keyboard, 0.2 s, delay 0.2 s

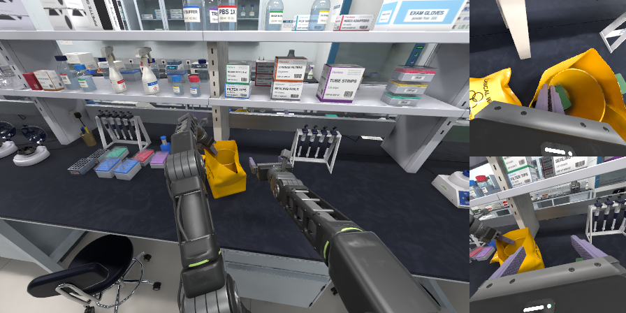R 126 432 580, -8 30 95, 100 0 8, 110. L -110 543 801, 33 85 41, 80 -3 -60, 4. Camera 715, 0 58 81, 100 0 0

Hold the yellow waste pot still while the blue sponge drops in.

L> a2 f1 w9
